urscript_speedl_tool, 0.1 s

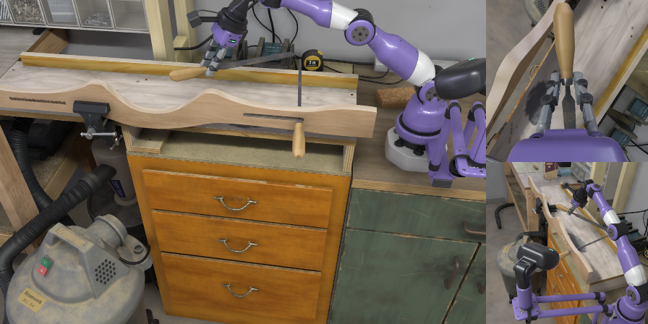R -96 591 995, -47 88 1, -42 -23 88, 19. Camera 734, -2 67 75, 100 3 0

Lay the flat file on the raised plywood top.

speedl(in_tool([-0.114, 0.097, 0.171, 0.01, -0.23, 0.61]), a=5)
rq_move(255)
